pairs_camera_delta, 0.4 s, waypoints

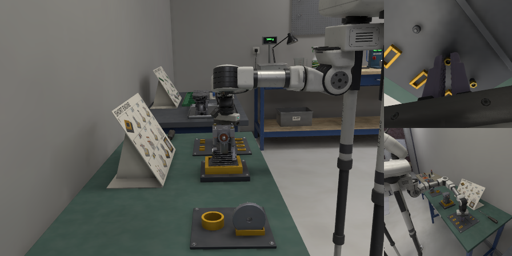R 161 52 1638, 4 97 24, -84 -10 53, 9. Base. Camera 1290, -4 -97 -23

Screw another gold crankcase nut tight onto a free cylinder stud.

position x=-5 y=-27 z=-24 rotation rx=-0.4 ry=-9.5 rz=-2.3 grip=-2 | base forward=+0 left=+0 turn_left=+0.0
